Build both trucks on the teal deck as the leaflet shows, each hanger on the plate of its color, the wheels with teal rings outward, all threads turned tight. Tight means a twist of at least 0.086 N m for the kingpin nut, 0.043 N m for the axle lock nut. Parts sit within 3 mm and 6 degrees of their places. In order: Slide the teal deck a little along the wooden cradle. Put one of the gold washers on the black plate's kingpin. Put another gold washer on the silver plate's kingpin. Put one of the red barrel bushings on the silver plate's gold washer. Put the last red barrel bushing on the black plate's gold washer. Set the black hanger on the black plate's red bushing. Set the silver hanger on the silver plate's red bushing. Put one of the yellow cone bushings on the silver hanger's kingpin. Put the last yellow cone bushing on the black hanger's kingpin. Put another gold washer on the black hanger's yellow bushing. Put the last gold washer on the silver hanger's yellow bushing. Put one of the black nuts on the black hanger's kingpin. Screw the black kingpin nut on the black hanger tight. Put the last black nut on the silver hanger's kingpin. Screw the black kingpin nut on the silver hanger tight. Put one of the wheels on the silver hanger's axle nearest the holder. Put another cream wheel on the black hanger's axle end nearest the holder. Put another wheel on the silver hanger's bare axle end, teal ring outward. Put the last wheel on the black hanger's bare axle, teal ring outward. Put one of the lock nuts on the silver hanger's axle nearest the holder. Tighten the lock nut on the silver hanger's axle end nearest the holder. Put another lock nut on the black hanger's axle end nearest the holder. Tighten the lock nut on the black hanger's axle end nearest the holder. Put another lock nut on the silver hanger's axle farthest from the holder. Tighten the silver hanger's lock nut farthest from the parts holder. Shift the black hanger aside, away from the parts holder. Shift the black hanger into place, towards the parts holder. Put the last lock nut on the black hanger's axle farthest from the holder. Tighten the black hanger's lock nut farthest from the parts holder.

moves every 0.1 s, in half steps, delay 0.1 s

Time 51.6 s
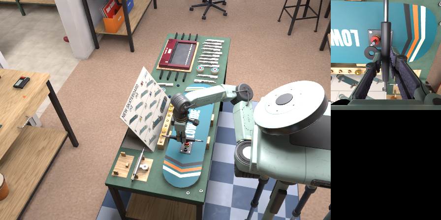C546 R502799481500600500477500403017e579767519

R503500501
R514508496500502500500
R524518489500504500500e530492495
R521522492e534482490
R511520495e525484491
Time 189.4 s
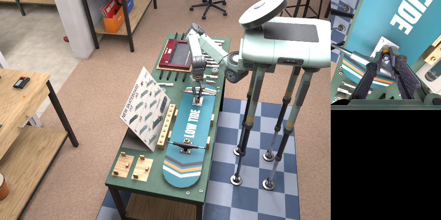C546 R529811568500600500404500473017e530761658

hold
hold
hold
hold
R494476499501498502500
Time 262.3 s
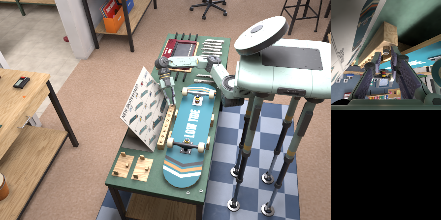C546 R489822568519570432596501528021e559807636

hold
hold
hold
hold
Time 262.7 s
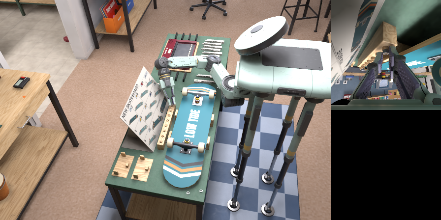C546 R489822567520571433596499528013e558806636

hold
hold
hold
R500476500501498502500
R500448500499496503500
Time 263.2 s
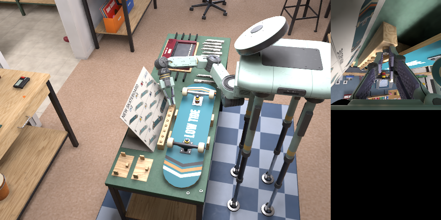C546 R489822567520571433596499528012e558806636

R503418505498486501500
R506402510496474500500
R510394515494466502500e466400488
R511396521494462502500e480378484
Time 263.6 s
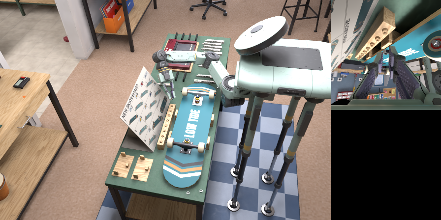C546 R489807568525571434593501537012e553798635

R514416529494466502500e489396483
R515448531492468505500e496434486
R509480522479454527500e505460492
R505494511465434553500e504476495
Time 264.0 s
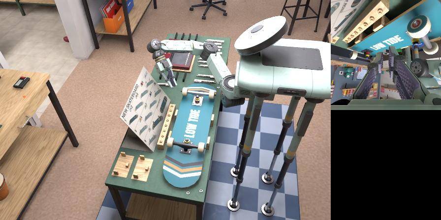C546 R492790574539569439581505558012e551778632

R501500502455424567500e502494499
R500502500453424568500e498506501
R500500500453422568500e500498500
R500500500454422569500e502496499
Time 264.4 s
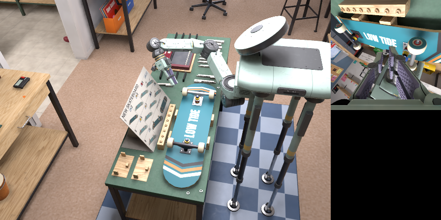C546 R493789575541568439533551580012e551775632

R500500500454422569500e500500500
R500502500452422570500e498506501
R500500500453422568500e500500500
R500500500453424568500e500500500
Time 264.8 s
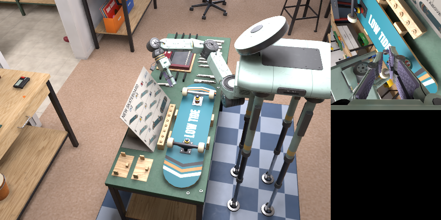C546 R493789575541568440460573556012e551775632

R500500500455424567500e498504501
R500500500454422569500e500500500
R500500500452422570500e500498500
R500500500453424568500e500502500
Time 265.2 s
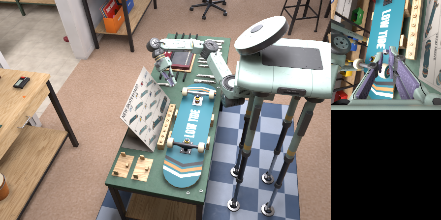C546 R493789575541568440413550497012e551775632

R500500500453422568500e498506501
R500500500455424567500e499494498
R500500500454422569500e502494499
R501502502457428563500e500502500
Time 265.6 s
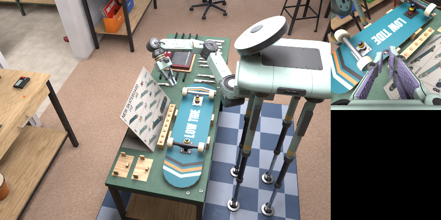C546 R493789575541568439420495440012e551775632

R506506513469446541500e503502501
R512516526485468517500e506496501
R515538535490474504500e511482498
R514560534491472501500e506472494
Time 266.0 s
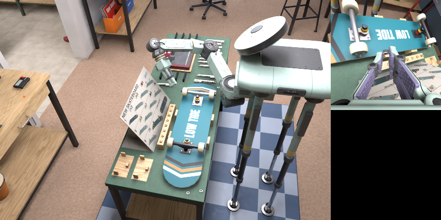C546 R494791577544567441455459420012e552775632

R512576526490470499500e497476492
R510582520490470499500e487492494
R507574515493474500500e482500495
R505556511494480502500e483504496
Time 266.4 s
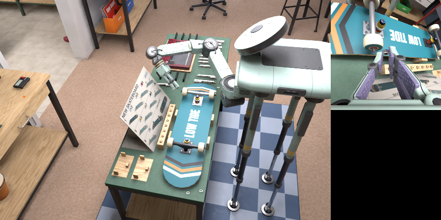C546 R496805583556563446472453416012e551772631

R502530506
hold
hold
hold
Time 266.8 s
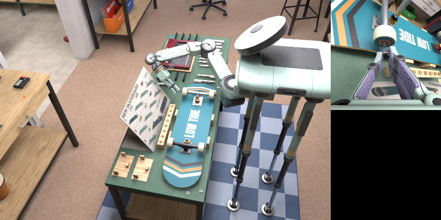C546 R497813585560562449479450416012e549773630

R507502500501500497500
R513502499498500494500e504494500
R512502500
hold
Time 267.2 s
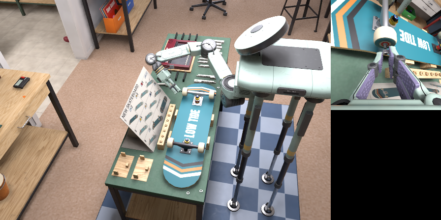C546 R498813585561560449478451416012e550772630

hold
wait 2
R500500500498498501500
R504500500
R511500498
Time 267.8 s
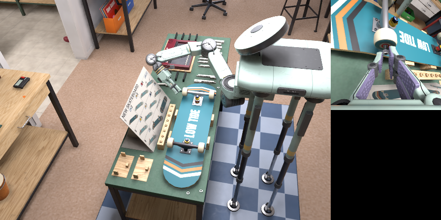C546 R499813585562560449479450416012e550772630

hold
hold
hold
hold
hold
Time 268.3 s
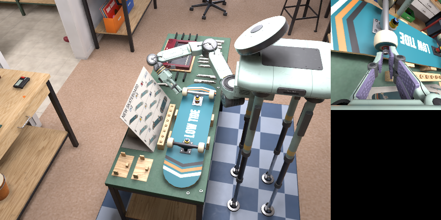C546 R500813584562560449479450416012e551772631

hold
hold
R500500500500500500510
R500500500500500500508
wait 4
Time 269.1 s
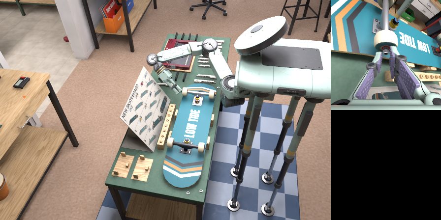C546 R500813584562560449479450416019e551772631

hold
hold
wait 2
R485492510e488478489
R469482518501500502500e476454477
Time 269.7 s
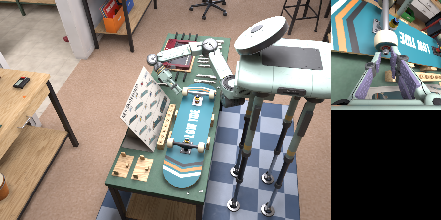C546 R500813584562560449479450416020e551772631

R467476519509500511500e485458481
R478476514517500520518e507482496
R496480505520500525500e528494506
R507484500523500528500e541492509
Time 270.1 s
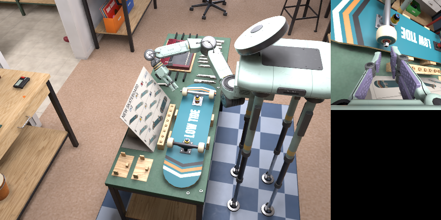C546 R494808588556569454483455412022e549766628

R514488496524500530500e552484507
R514488496523500528500e549488507
R514490496519500523500e540500508
R511492498517506515500e531496504
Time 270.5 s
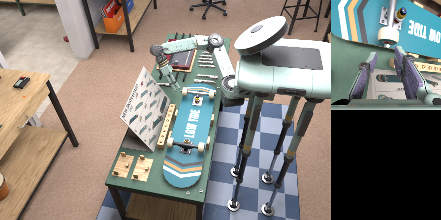C546 R497806587540585467491467406038e558763629

R506496498524538497500
R502498499530570481500e513466487
R500500500534588471500e505482492
R498500501536594470500e503486493
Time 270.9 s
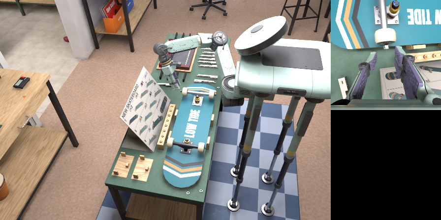C546 R498805587534590472459487410038e564759628

R500500500536592470500e502492496
R502500499536592470500e501504502
R500500500536594470500e499504503
R500500500536594470500e500500500
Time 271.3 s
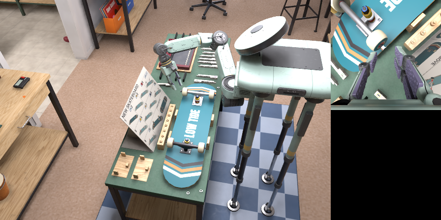C546 R498805587534589472413520455038e564758628

R500500500534592471500e500500500
R500500500534592471500e500500500
R500500500536592470500e498502501
R500500500537594469500e501496497
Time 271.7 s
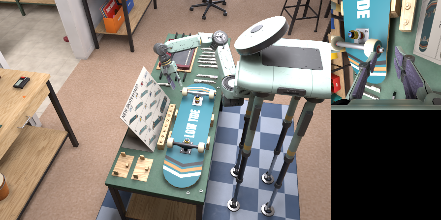C546 R498805587534589471412541524038e564758628

R500500500536594470500e501496497
R500500500536596470500e501502502
R500500500536592470500e499502503
R500500500536592470500e498502501
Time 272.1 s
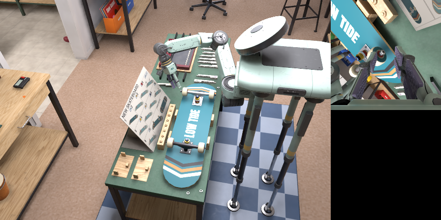C546 R498805587534589471459542581038e564758628

R500500500536592470500e500502500
R500500500533586474500e503498498
R503496498527556490500e513500501
R510492496521522510500e528500503
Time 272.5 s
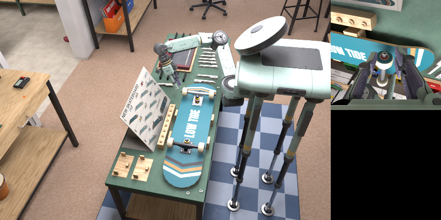C546 R498805587534590472522522595038e564758628

R514490496521504522500e540510510
R517490497523500528500e546510509
R517490497524500530500e546508506
R518492495524500530500e540516508
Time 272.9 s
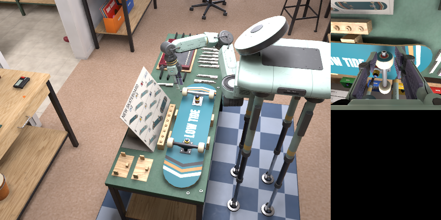C546 R501803586517597485524510597038e571759629

R517494494520500525500e535516506
R512498497516500518500
R506500498509500511500
hold
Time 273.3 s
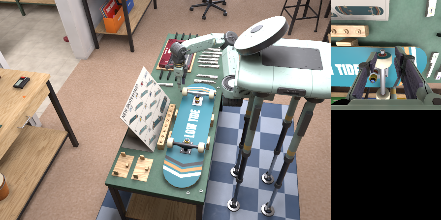C546 R504802585501600500523500597038e579761630

R500500500
hold
R500502500
R500516500
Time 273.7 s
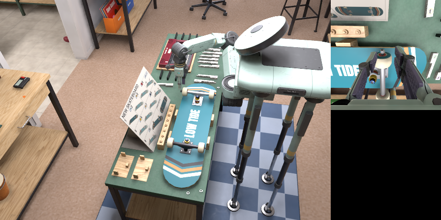C546 R504802585500600500523500597038e580761630

R500530500
R502540499
R502538499502502499500
R500524500
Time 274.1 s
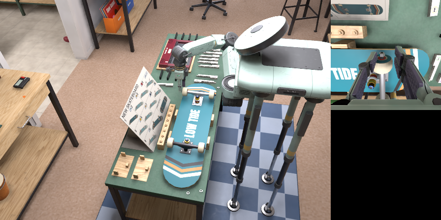C546 R504808585500600500523500597038e581763631

hold
hold
R500500500500500500487
R500500500
hold
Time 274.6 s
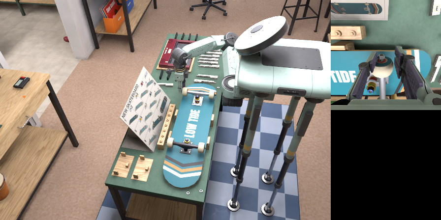C546 R504810585500600500524500597038e581764631

hold
hold
hold
hold
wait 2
